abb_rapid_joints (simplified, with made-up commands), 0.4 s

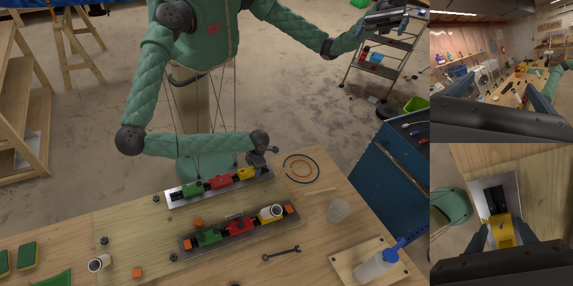R joints 57 53 -81 113 -116 81 -7, 651 -244 64, 0 0 -100, 92 -39 0, 60. L joints 57 29 -23 106 -83 59 -46, 813 68 681, 26 -96 -7, -88 -21 -42, 110. Torso joints 889. Base. Camera 1075 -865 1124, -48 43 -76, 67 74 -1
T_ROB_R: MoveAbsJ [56.6,53.2,-81.0,113.3,-115.9,80.9,-6.8], v10, fine, tool0;
T_ROB_R: g_MoveTo 59.6;
T_ROB_L: MoveAbsJ [57.4,28.5,-23.4,105.6,-83.4,59.5,-45.5], v10, fine, tool0;
T_ROB_L: g_MoveTo 110.0;
Set_torso [889.5];
Set_base [0.0,0.0,0.0];

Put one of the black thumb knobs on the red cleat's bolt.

T_ROB_R: MoveAbsJ [58.6,60.4,-78.7,117.9,-111.5,82.4,-12.7], v200, fine, tool0;
